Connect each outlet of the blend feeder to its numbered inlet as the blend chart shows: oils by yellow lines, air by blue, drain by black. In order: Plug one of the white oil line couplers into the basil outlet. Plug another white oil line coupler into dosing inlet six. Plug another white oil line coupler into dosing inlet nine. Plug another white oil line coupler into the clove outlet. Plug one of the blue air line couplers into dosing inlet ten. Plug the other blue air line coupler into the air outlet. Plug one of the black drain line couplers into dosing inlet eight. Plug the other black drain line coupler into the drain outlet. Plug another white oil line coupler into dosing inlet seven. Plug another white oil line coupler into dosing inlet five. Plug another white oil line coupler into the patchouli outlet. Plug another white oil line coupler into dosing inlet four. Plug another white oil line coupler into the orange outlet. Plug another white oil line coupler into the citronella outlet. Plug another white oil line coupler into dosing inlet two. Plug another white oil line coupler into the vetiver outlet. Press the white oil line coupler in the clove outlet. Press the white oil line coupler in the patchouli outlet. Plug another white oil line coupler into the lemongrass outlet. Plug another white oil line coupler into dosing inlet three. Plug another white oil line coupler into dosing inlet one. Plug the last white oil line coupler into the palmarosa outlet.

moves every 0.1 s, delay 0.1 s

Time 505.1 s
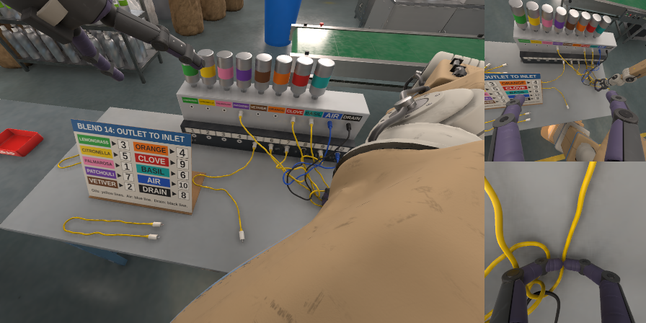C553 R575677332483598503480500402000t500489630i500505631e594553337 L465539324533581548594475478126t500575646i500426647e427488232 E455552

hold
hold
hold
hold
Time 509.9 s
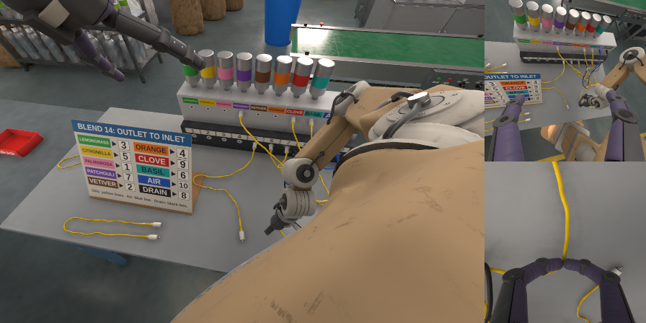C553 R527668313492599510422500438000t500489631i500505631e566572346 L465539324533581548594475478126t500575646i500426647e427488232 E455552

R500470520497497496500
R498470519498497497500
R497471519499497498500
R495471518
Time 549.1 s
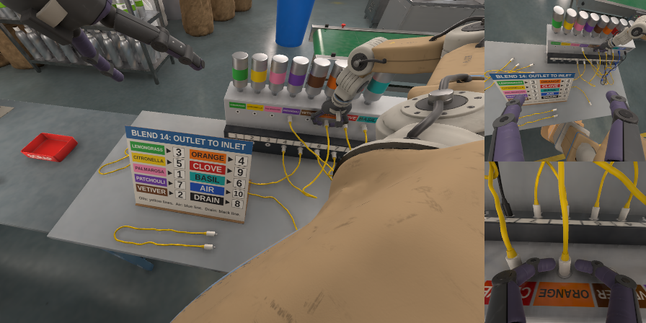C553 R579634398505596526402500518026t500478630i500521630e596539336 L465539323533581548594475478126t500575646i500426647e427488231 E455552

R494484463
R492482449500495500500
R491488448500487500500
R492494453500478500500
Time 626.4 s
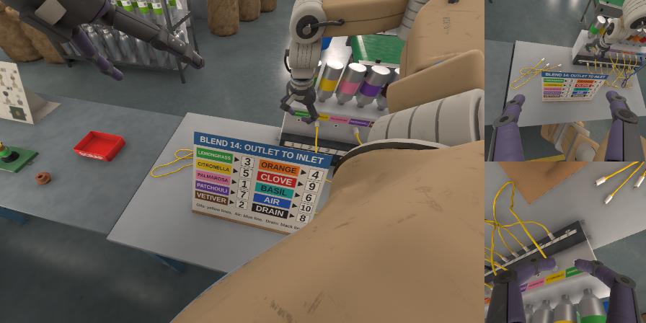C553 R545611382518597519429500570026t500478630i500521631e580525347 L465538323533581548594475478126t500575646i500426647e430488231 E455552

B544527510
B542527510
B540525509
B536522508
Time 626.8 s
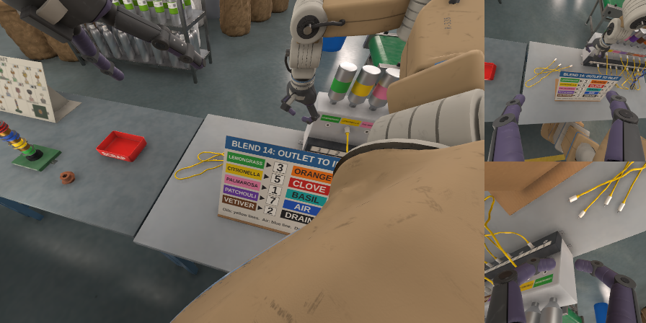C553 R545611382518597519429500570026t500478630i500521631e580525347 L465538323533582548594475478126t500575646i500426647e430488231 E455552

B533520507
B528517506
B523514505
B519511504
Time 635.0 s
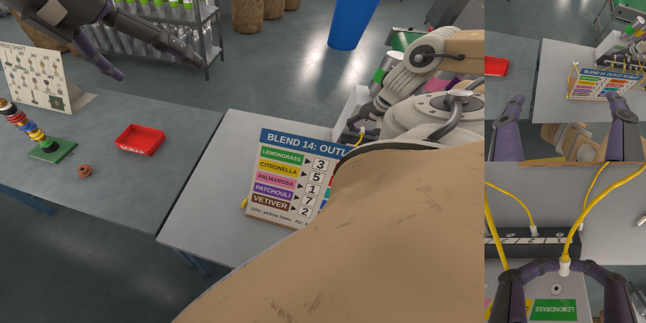C553 R601621376509596525405500532009t500486628i500512629e612530313 L465538324533581548594475478126t500575646i500426647e428487231 E455552

hold
Rt500512493i500480487
Rt500508496i500485492
Rt500507497i500488494
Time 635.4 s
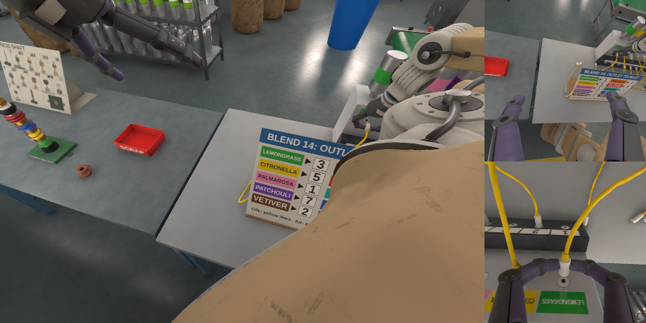C553 R604620378508596526404500529009t500486629i500512629e613529312 L465538323533581548594475478126t500575646i500426647e428486231 E455552

R500499499i500488493
R499500499
hold
hold
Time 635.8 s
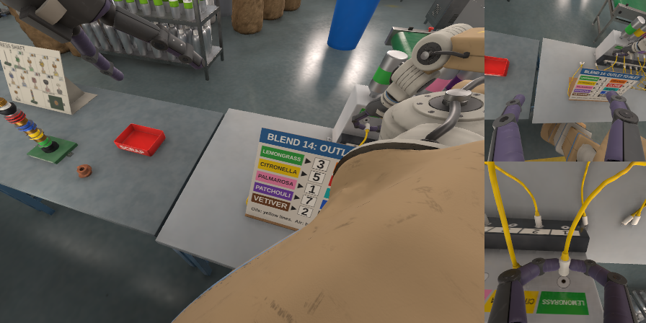C553 R604620378508596526404500529010t500485629i500512630e612530312 L465538324533582548594475478126t500575646i500426647e428486231 E455552

R500498498
hold
R501498500499500500500
R502497503496499501500
R503496506494498502500
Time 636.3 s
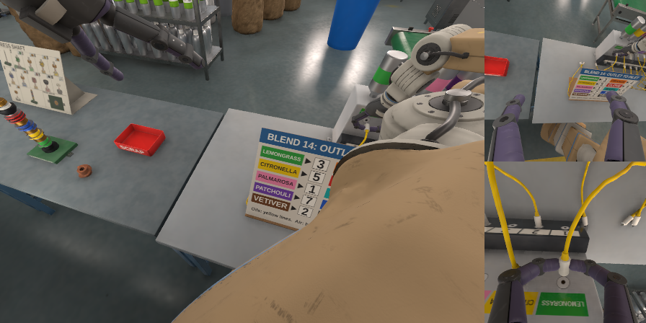C553 R604620378508596525404500529010t500485629i500512630e612530313 L465538324533581548594475478126t500575646i500426647e428486231 E455552

R502497507
R502498505
R502498503
R501498503
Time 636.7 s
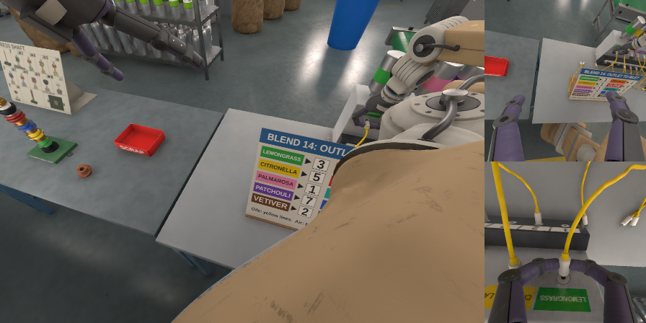C553 R605620381506598520404500527010t500485629i500512630e610530317 L465538323533582548594475478126t500575646i500426647e428486231 E455552

R502498504500500500500t500509495i500486492
R502498506t500511493i500483489
R502498507t500513492i500480487
R503498508t500514491i500478485
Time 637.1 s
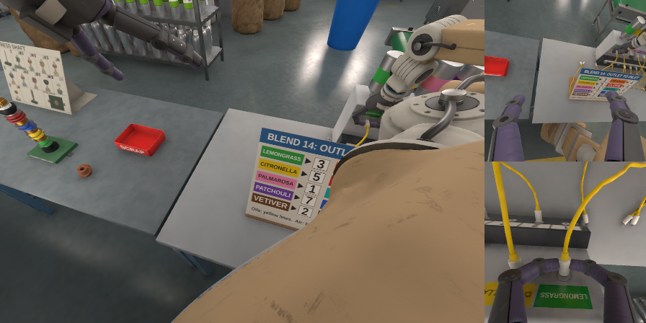C553 R606620383506598520404500527010t500485629i500512630e609531320 L465538324533581548594475478126t500575646i500426647e428486231 E455552

R503498509t500516490i500476483
R503499510t500517489i500473480
R503498508
R502497506
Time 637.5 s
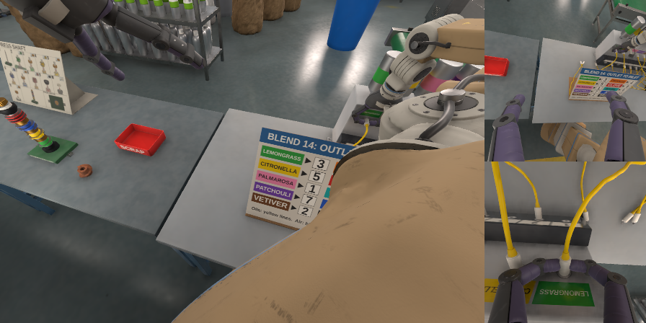C553 R607620385506598519404500527009t500487628i500512629e608531322 L465538324533581548594475478126t500575646i500426647e429487232 E455552

R501498503
R500498501
hold
hold
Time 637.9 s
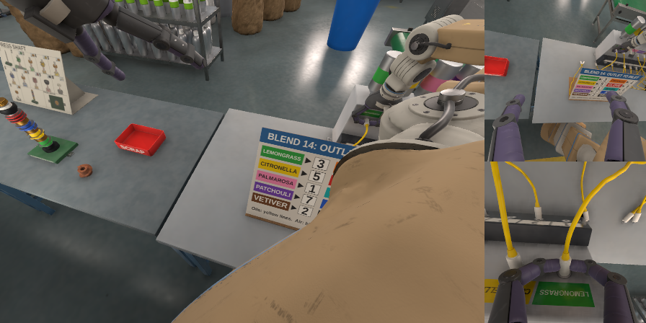C553 R606620385506598520404500527009t500487628i500512629e609531321 L465538324533582548594475478126t500575646i500426647e429487232 E455552

hold
R500498498
hold
hold
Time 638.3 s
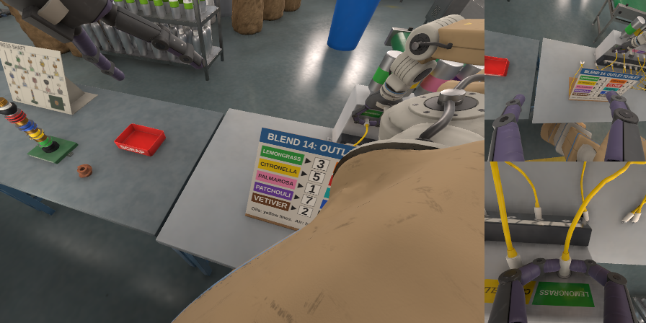C553 R606620384506598520404500527009t500487628i500512629e609531321 L465538324533581548594475478126t500575646i500426647e428487232 E455552

hold
R500498498
hold
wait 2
Rt500513491i500478485
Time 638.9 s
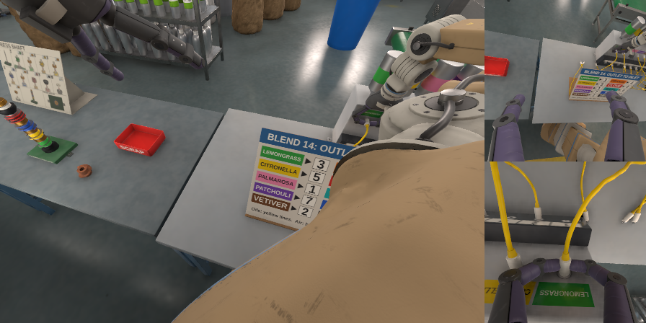C553 R606620384506598520404500527009t500486628i500512629e609531320 L465538323533581548594475478126t500575646i500426647e428486231 E455552

Rt500505497i500490495
Rt500499500i500500501
Rt500497500i500502500
Rt500496500i500504500
Rt500493502i500508500
Rt500495501i500508500
hold
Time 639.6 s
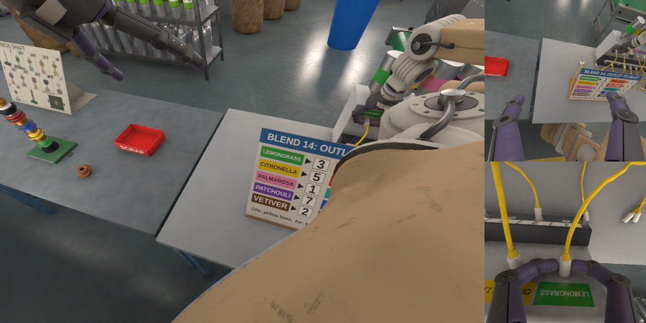C553 R606620384506598520404500527018t500481629i500516630e609531320 L465538323533581548594475478126t500575646i500426647e428486231 E455552

Ri500502501
hold
R498496498
R489485494500503500500i500499500
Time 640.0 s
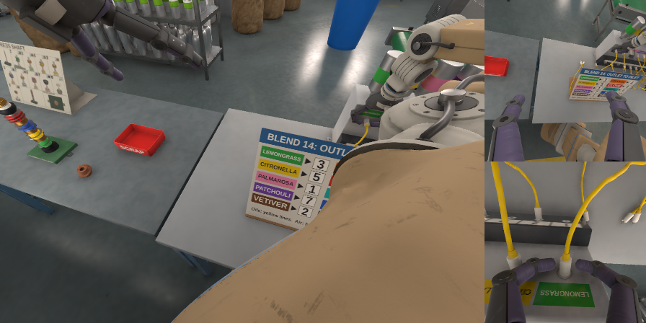C553 R606620384506598520404500527027t500478630i500522631e609531320 L465538323533581548594475478126t500575646i500426647e428486231 E455552

R478474490499508500500
R466478492497517501500e492491511
R458491496496525503500e482495527
R454501499495529503500e478502532
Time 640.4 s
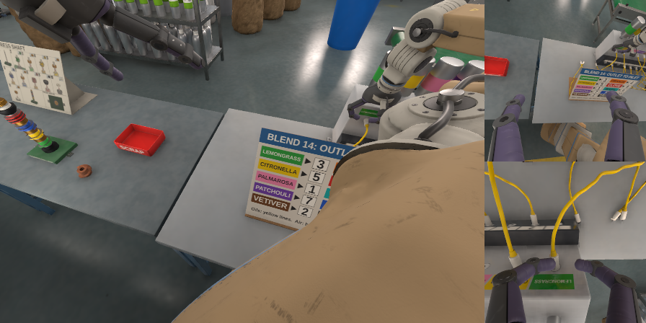C553 R598613382508598518408500539026t500478630i500521631e608528320 L465538323533582548594475478126t500575646i500426647e428486231 E455552

R455504501495529504500e477510532
R456510501495530504500e476517531
R460513502497529504500
R471513501498521503500
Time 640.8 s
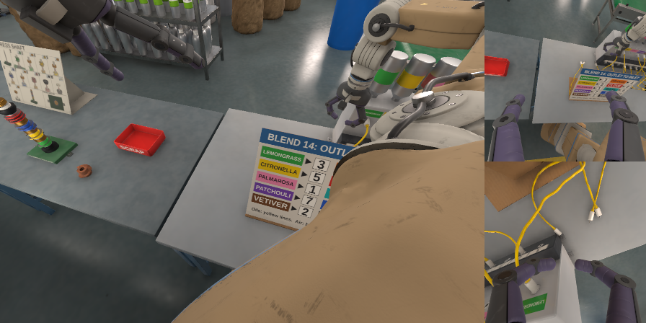C553 R580615382508599508432500573026t500478630i500521631e599531333 L465539323533582548594475478126t500575646i500426647e428486231 E455552

R485506500499512502500
R492503499500506502500
R493502500500505501500
R493503500500505501500
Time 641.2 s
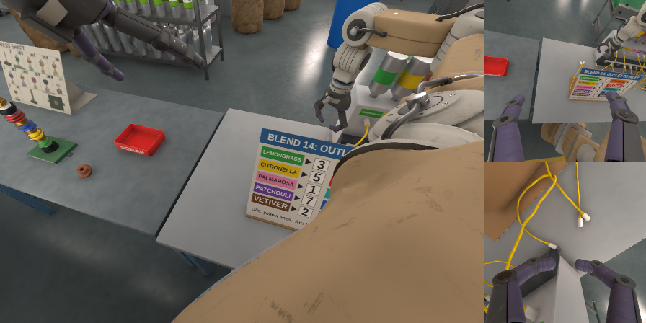C553 R571620383506600504450500586026t500478630i500521631e595537338 L465539323533582548594475478126t500575646i500426647e428486230 E455552

R497503499500506501500e497505503
R501502500501507501500e499502501
R497501500500506501500e496506503
R489502499499504501500e494510505
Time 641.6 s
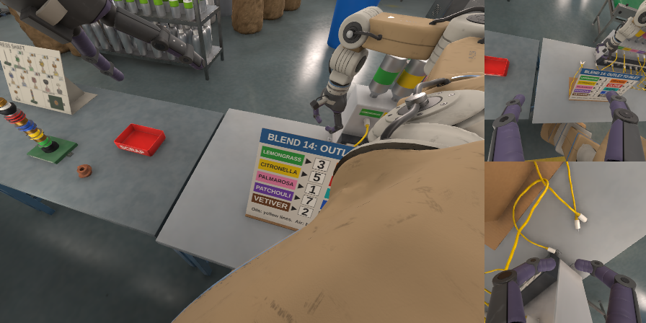C553 R570621383505600503458499591026t500478630i500521631e594538339 L465538323533581548594475478126t500575646i500426647e428486230 E455552

R487503499499504501500e494510505
R490504500500505501500e481454511
R484509501500512502500e489512507
R471518503499523503500e479521513
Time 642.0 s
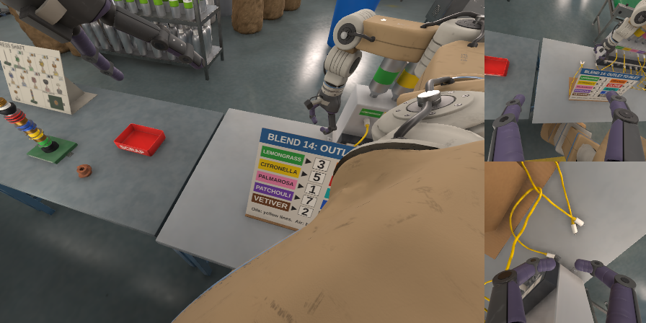C553 R566623384504600502463499593026t500478630i500521631e592541340 L465538323533582548594475478126t500575646i500426647e428486230 E455552

R473516503499520503500e481519511
R487506500500509502500e470429515
Re477423511
R500498497e478422511
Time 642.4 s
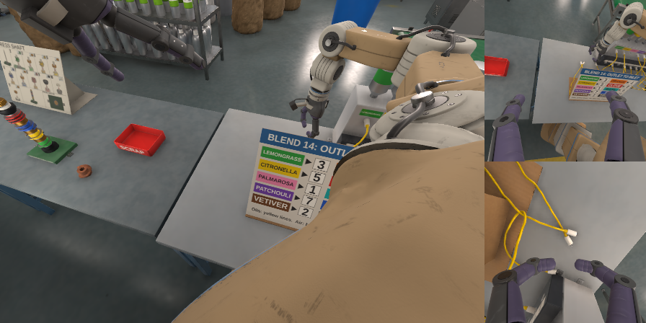C553 R557629385501600500486500599026t500478630i500521631e586547344 L465539323533582548594475478126t500575646i500426647e428486230 E455552

Re477422511
Re477423511
Re477423511
R500498498500500500500
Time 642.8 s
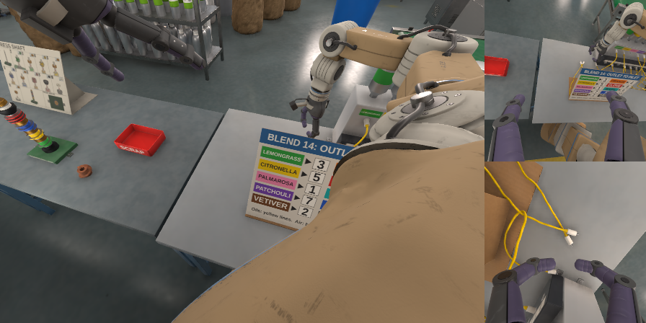C553 R557629385500600501485499599026t500478630i500521631e586547344 L465539323533581548594475478126t500575646i500426647e428486231 E455552

R500498498
hold
R509504494502491496500
R519513489503479492500
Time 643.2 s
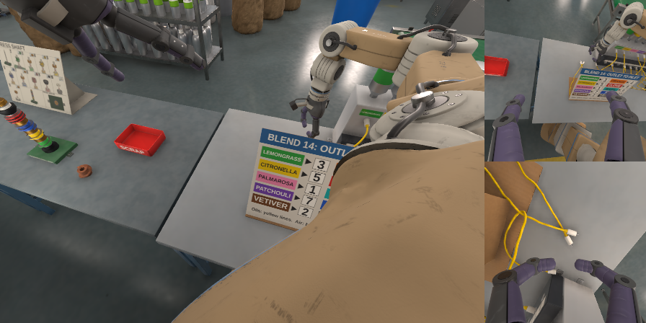C553 R557629385500600500485500599026t500478630i500521631e586547344 L465539323533582548594475478126t500575646i500426647e428486230 E455552

R526519486503473490500
R528520485504471489500
R528520487506471490500
R527521490507472491500
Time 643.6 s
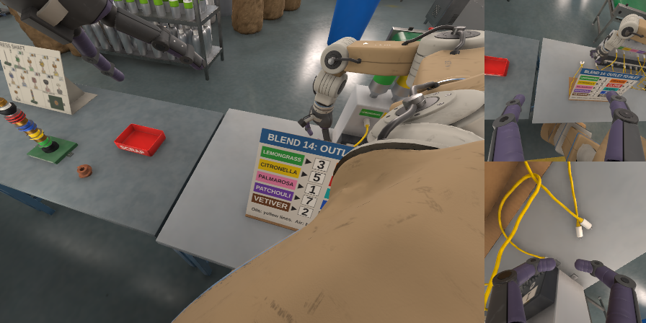C553 R567637381513599507452500588026t500478630i500521631e591544341 L465539323533581548594475478126t500575646i500426647e428486230 E455552

R528521492508472492500
R529522493508472492500
R531523494508475494500
R532523495507481496500
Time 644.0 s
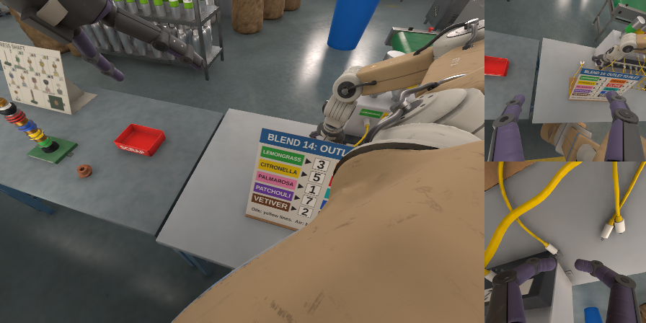C553 R579646378519595524420500561026t500478630i500521631e595540337 L465539323533581548594475478126t500575646i500426647e428486231 E455552

R525516497505488498500
R512506498
R502500499501499500500
hold
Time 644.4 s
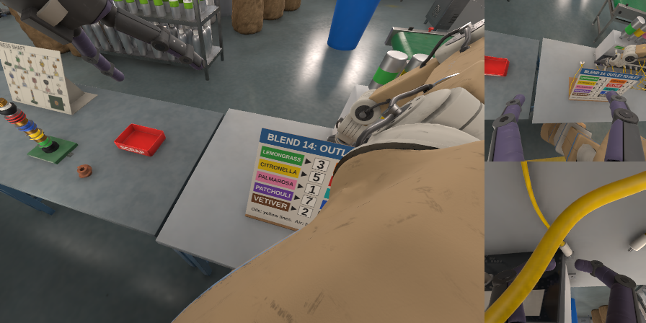C553 R588654378517593534410500545026t500478630i500521631e597539336 L465539323533581548594475478126t500575646i500426647e428487231 E455552

hold
R500503499
R500509500
R500513501500500501500
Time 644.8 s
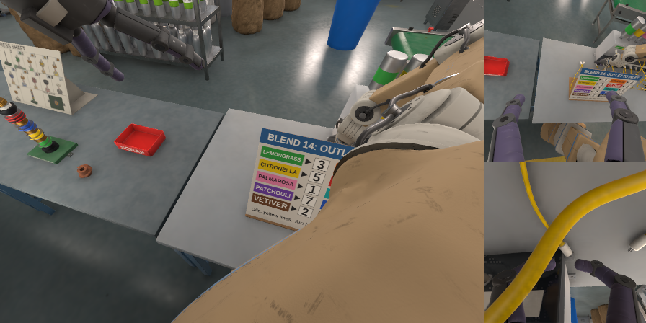C553 R588654378517592534410500544026t500478630i500521631e597539336 L465539323533581548594475478126t500575646i500426647e428486231 E455552

R500513501
R500509500
hold
hold
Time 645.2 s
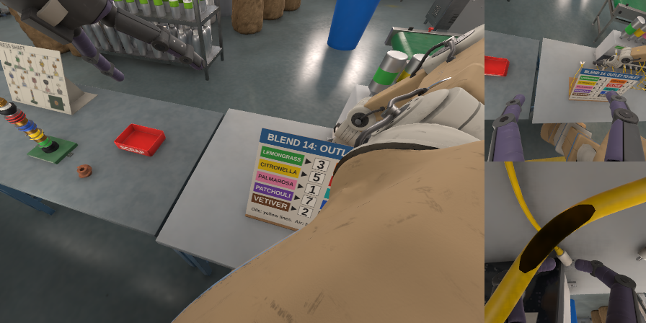C553 R588660379516593533410500544026t500478630i500521631e595544337 L465539323533582548594475478126t500575646i500426647e428486231 E455552

hold
hold
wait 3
R502501500501494500500
R504503501501489500500
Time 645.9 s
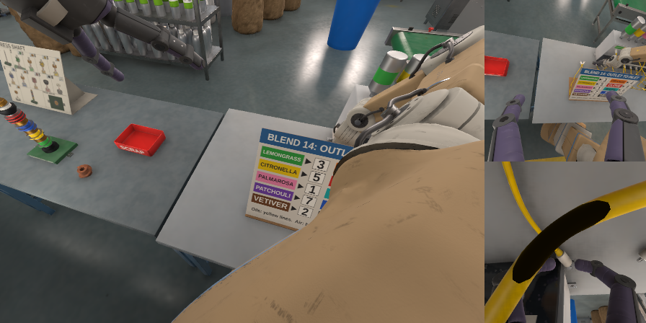C553 R588660379517593534410500544026t500478630i500521631e595544337 L465539323533582548594475478126t500575646i500426647e428486231 E455552

R503506501500491500500
R501507500
R500506499
R500503499
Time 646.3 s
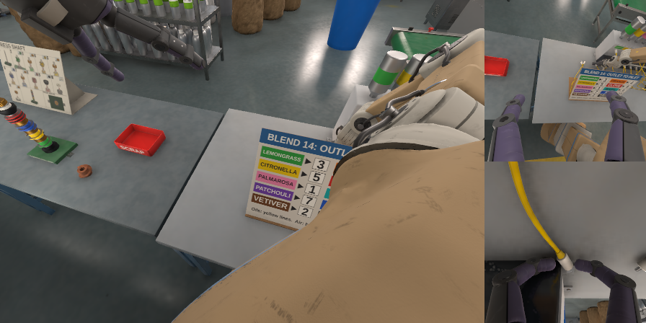C553 R589663380513593535406500535026t500478630i500521631e595546337 L465539323533581548594475478126t500575646i500426647e428486231 E455552

hold
R500500498
Rt500505500i500495500
hold
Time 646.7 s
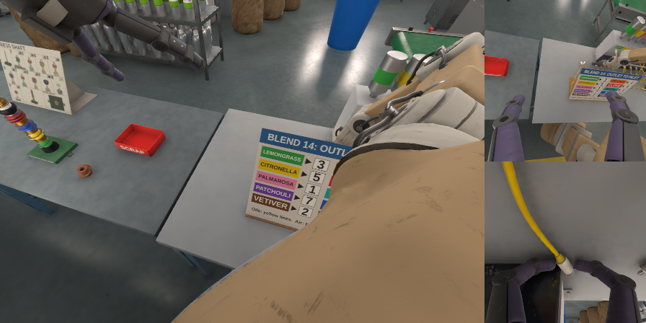C553 R589664380513593535406500535026t500478630i500521630e595547337 L465539323533581548594475478126t500575646i500426647e428487231 E455552

hold
Rt500502501i500496501
Rt500498500i500500501
Rt500505497i500489495
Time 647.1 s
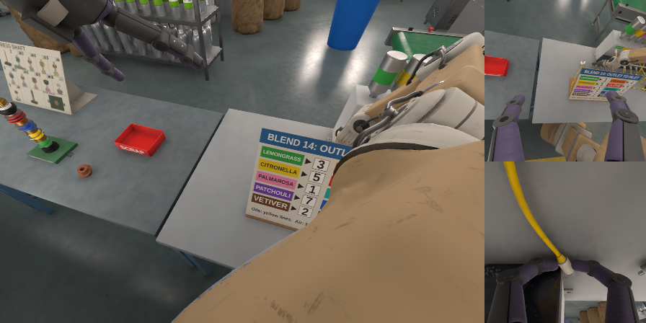C553 R589664380513593535406500535017t500483630i500516630e595547337 L465539324533581548594475478126t500575646i500426647e428487231 E455552

Rt500512492i500479486
Rt500517489i500474481
Rt500513492i500478485
Rt500511496i500480489
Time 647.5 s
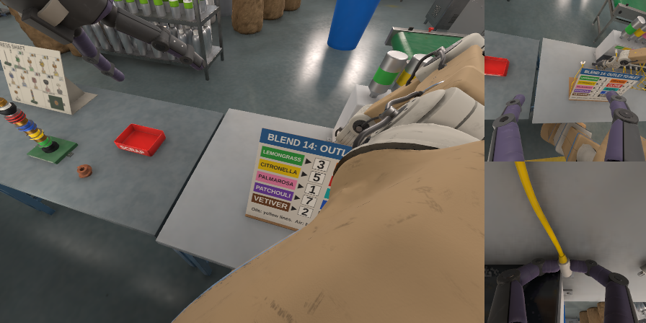C553 R589665380513593535406500535010t500486626i500513628e595547337 L465539323533582548594475478126t500575646i500426647e428487231 E455552

Rt500507499i500485493
Rt500505499i500488494
Rt500508497i500485491
R499496499t500511494i500480487
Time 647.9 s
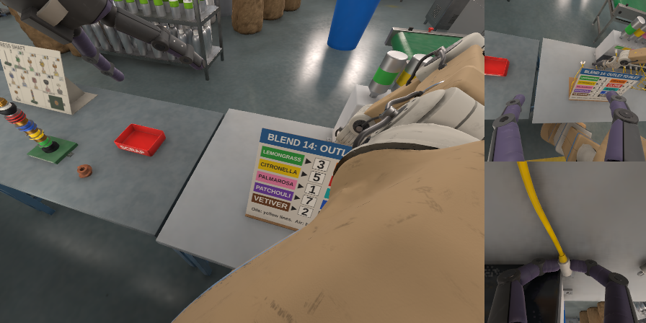C553 R589664380513593535406500535011t500485628i500513629e595547337 L465539323533581548594475478126t500575646i500426647e428486231 E455552

R489480498499499501500t500513493i500478485
R478462498497498502500t500512493i500479486
R471453501496496502500t500509496i500484490
R471452504495495501500t500511495i500481488
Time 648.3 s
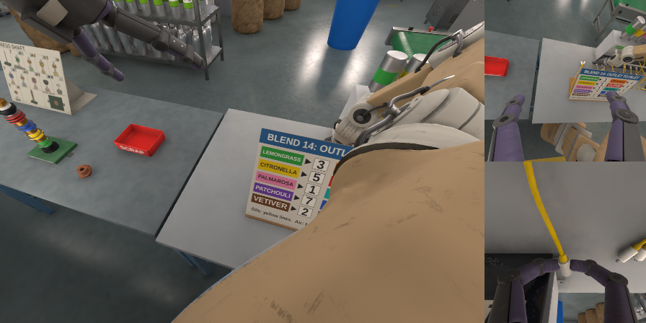C553 R583655379511594533405500533010t500486628i500512629e596541336 L465539323533582548594475478126t500575646i500426647e428486231 E455552

R479450504495497501500t500513493i500478485
R488445503495499502500t500515491i500476483
R498444501495500502500t500516490i500474480e508475487
R506445497494501502500e509475484
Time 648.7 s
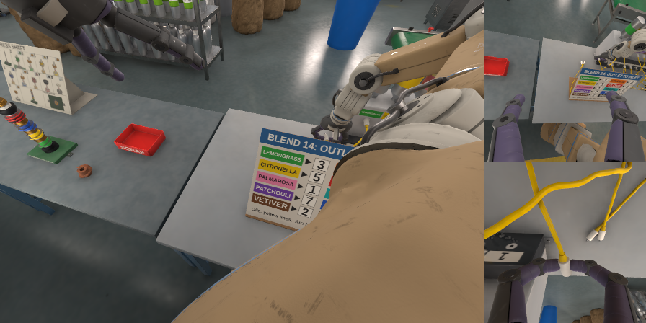C553 R576634381508596527404499529010t500486628i500512629e598530333 L465539323533582548594475478126t500575646i500426647e428486231 E455552

R517449492495503501500t500517490i500472480e509473481
R527454487496504501500
R536467483497504501500
R545478479498504501500
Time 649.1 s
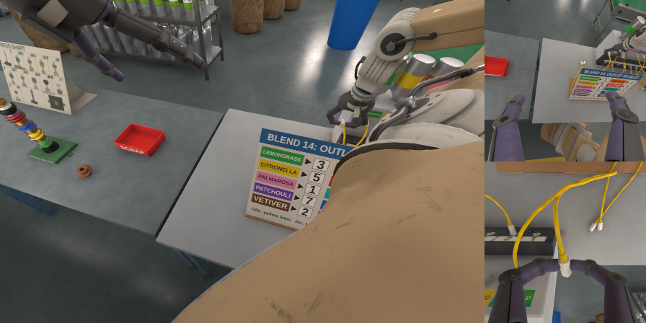C553 R584614378507597522406500533009t500486628i500512630e602518325 L465539323533582548594475478126t500575646i500426647e428486231 E455552

R549490478
R551497477499502500500t500514492i500476483
R550500478500502500500t500511495i500481488
R551500477500503500500t500507498i500486492
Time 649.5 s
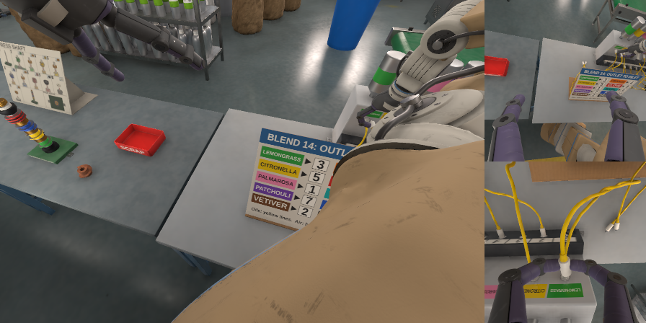C553 R604611369507598520407500537009t500486628i500512630e606509313 L465539324533581548594475478126t500575646i500426647e428487231 E455552

R551500476500503499500t500507497
R549503476500502499500t500508496
R544513476
R538525476501501499500
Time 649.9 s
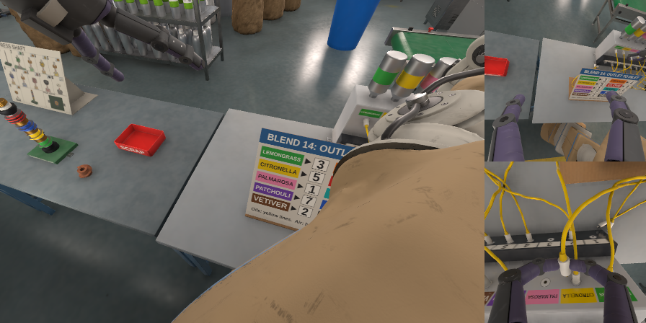C553 R625613360508598520408500540010t500485630i500512630e609508304 L465539324533581548594475478126t500575646i500426647e428487231 E455552

R526536481t500511494i500483489
R516545485502501499500t500513493i500480487
R507551492t500514491i500478484
R501552498t500516490i500476482e506543514
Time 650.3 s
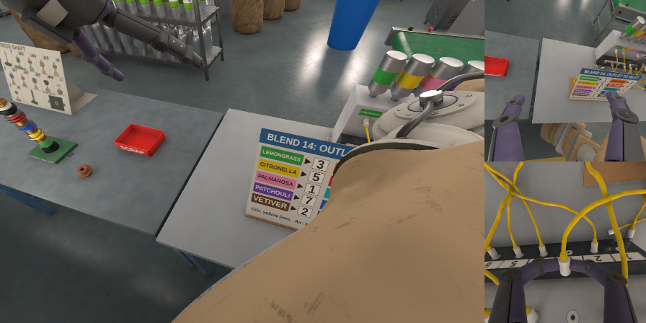C553 R635630353508597521409499541009t500486630i500512630e613517303 L465539324533581548594475478126t500575646i500426647e428487231 E455552

R498551507501500499500t500517488i500474479e501545520
R496548512t500518488i500473478e495541526
R497529510e494526520
R499508504501500499500t500517489i500473479
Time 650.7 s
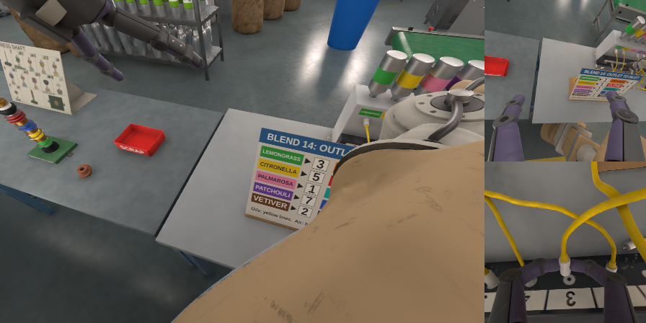C553 R635651356509597522408499540009t500486629i500512629e614535310 L465539324533581548594475478126t500575646i500426647e428487231 E455552

R499499499
Rt500514491i500476483
R499498499t500511494i500481488
Rt500507497i500486492
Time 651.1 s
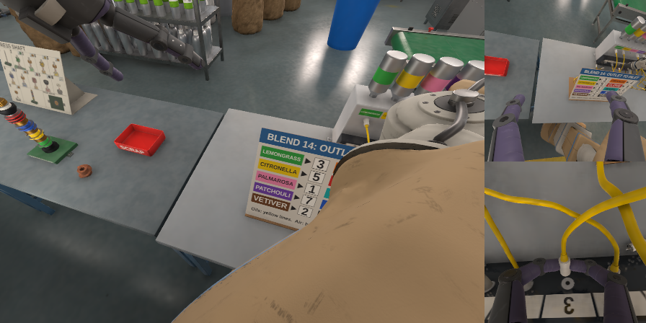C553 R635652357509597523409499541009t500486629i500512629e613537312 L465538324533581548594475478126t500575646i500426647e428486231 E455552

hold
Rt500508496
hold
hold
hold
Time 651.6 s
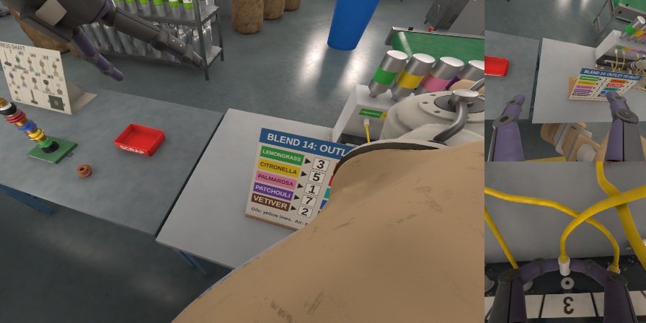C553 R635652357509597522409499541010t500485630i500512630e613537312 L465538324533581548594475478126t500575646i500426647e428487231 E455552

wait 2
R500497501502499499500
R500495505505499498500
R501495507505499498500
R502497507
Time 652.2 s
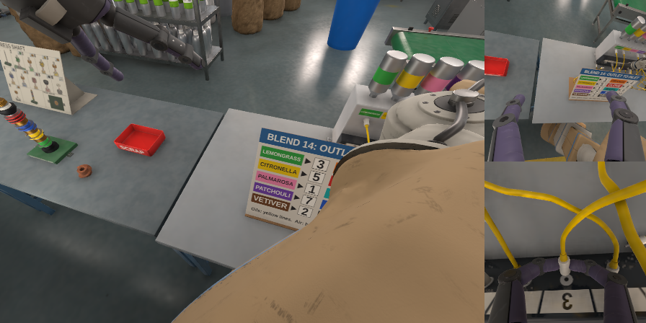C553 R635651359511596526408499540010t500485630i500512630e613537311 L465538324533582548594475478126t500575646i500426647e428487231 E455552

R503498507501500500500
R502498507
R502498506
R502498508t500511493i500484490
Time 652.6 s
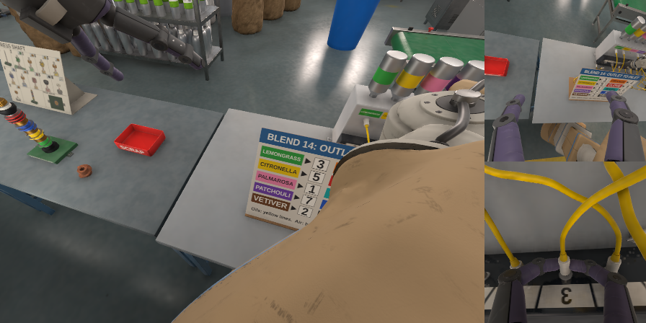C553 R636651362511596527408499540010t500485630i500512630e613538313 L465538324533581548594475478126t500575646i500426647e428487231 E455552

R503498509t500512492i500481488
R504498509t500514491i500479486
R503498509t500515490i500476484
R503498507501500500500t500517489i500474481
